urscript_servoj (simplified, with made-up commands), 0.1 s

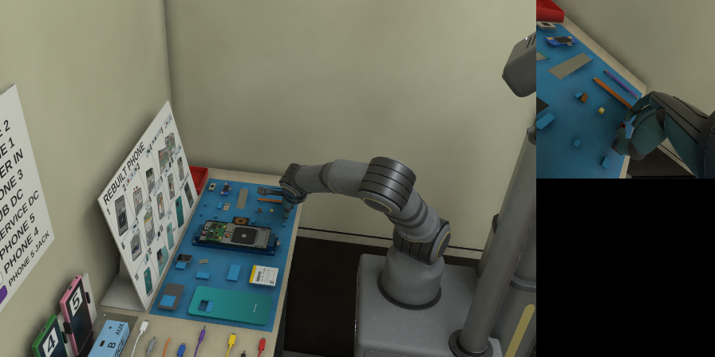R joints -61 37 -85 130 6 30 74, 377 -187 6, 12 0 -99, -7 -100 -1, 8, tips 14 25 90, 15 54 91, 6 37 62. Torso joints 420. Base. Camera 265 979 928, 12 -81 -57, -99 -16 3
servoj([-1.0574, 0.6485, -1.4827, 2.2735, 0.1111, 0.5181, 1.2854])
rq_move(230)
set_thumb([0.014, 0.025, 0.090])
set_index([0.015, 0.054, 0.091])
set_middle([0.006, 0.037, 0.062])
set_torso([0.420])
set_base([0.000, 0.000, 0.0000])

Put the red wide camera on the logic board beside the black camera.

rq_move(251)
set_thumb([0.014, 0.029, 0.090])
set_index([0.015, 0.049, 0.091])
set_base([0.000, 0.000, -0.0001])
